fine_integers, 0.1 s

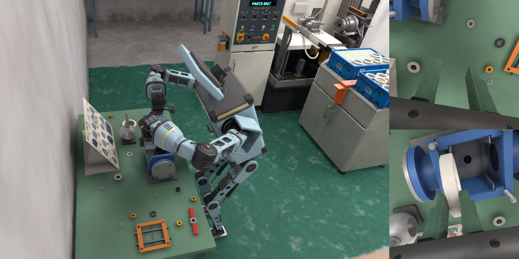R 426 -20 245, 0 0 -100, 1 100 0, 16. L 516 213 274, 1 -1 -100, 1 100 0, 33. Base. Camera 676 1317 1357, -26 -73 -63, -96 27 8
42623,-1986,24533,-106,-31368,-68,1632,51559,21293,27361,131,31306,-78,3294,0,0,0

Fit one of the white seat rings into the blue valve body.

42688,-2811,24441,-93,-31347,-26,0,51555,21353,27353,129,31306,-79,3294,-1,4,1
